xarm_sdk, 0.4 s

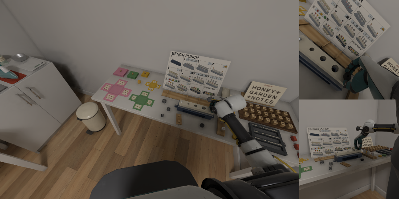R 440 -500 882, 0 1 -100, 91 -41 0, 22, tips 15 26 124, 24 63 126, 6 64 125, -10 40 66, -21 39 59. Base. Camera 69 -19 1517, 63 -10 -77, -17 -99 0
arm.set_servo_cartesian([440.0, -499.6, 882.0, -179.8, -0.2, 65.6])
arm.set_gripper_position(195)
arm.move_thumb(14.7, 26.3, 124.3)
arm.move_index(24.2, 63.1, 125.9)
arm.move_middle(6.4, 63.6, 125.3)
arm.move_ring(-9.9, 39.9, 66.1)
arm.move_little(-21.2, 38.8, 59.4)
base.move(0.0, 0.0, 0.0)

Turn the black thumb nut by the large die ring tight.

arm.set_servo_cartesian([440.2, -500.0, 881.9, -179.9, 0.1, 11.3])
arm.set_gripper_position(39)
arm.move_thumb(17.9, 57.4, 113.2)
arm.move_index(21.0, 46.7, 119.6)
arm.move_middle(5.4, 47.9, 118.5)
arm.move_ring(-9.8, 39.8, 60.7)
arm.move_little(-20.1, 39.8, 55.0)
base.move(-0.1, -0.1, 0.0)
